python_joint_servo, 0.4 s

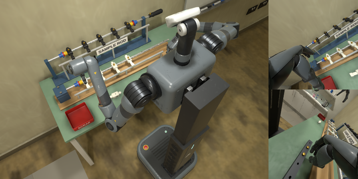R joints 7 70 -32 93 110 -60 -88, 417 -366 82, 0 3 -100, 9 100 3, 9, tips 17 35 122, 25 62 124, 6 61 123, -13 40 65. L joints 8 20 13 137 24 -109 8, 469 336 372, 0 0 -100, -100 0 0, 96, tips 17 13 122, 29 -106 123, 6 -107 125, -18 -107 121. Torso joints 835. Base. Camera -332 512 1390, 44 -30 -85, -61 -79 -4
right.servo_j([0.126, 1.228, -0.559, 1.621, 1.921, -1.049, -1.537])
right.gripper.move(0.009)
right.move_thumb(0.017, 0.035, 0.122)
right.move_index(0.025, 0.062, 0.124)
right.move_middle(0.006, 0.061, 0.123)
right.move_ring(-0.013, 0.040, 0.065)
left.servo_j([0.145, 0.357, 0.221, 2.383, 0.415, -1.894, 0.146])
left.gripper.move(0.096)
left.move_thumb(0.017, 0.013, 0.122)
left.move_index(0.029, -0.106, 0.123)
left.move_middle(0.006, -0.107, 0.125)
left.move_ring(-0.018, -0.107, 0.121)
torso.move(0.835)
base.move(0.000, 0.000, 0.000)

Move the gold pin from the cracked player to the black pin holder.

right.servo_j([0.299, 1.122, -0.673, 1.683, 1.782, -0.996, -1.295])
right.gripper.move(0.018)
right.move_thumb(0.017, 0.030, 0.124)
right.move_index(0.025, 0.065, 0.124)
right.move_middle(0.006, 0.064, 0.124)
right.move_ring(-0.013, 0.040, 0.067)
left.servo_j([0.147, 0.357, 0.222, 2.383, 0.416, -1.896, 0.146])
